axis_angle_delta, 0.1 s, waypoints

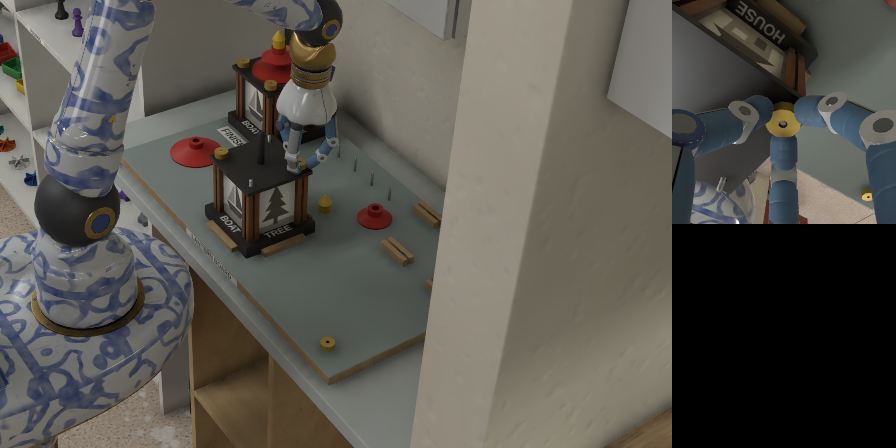R 449 35 158, -5 4 -100, 9 -99 -5, 16, tips 0 -16 147, 14 8 146, -14 8 146. Base. Camera -397 -1144 1173, 49 62 -62, 81 -58 5

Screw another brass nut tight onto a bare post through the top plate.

position: 0.0 0.0 0.2; rotation: -0.04 0.04 -1.00 41.9; gripper: 0.1; thumb: 0.0 0.9 -0.4; index: -1.1 -0.6 -0.6; middle: 1.1 -0.7 -0.6
base: 0.0 0.0 0.0
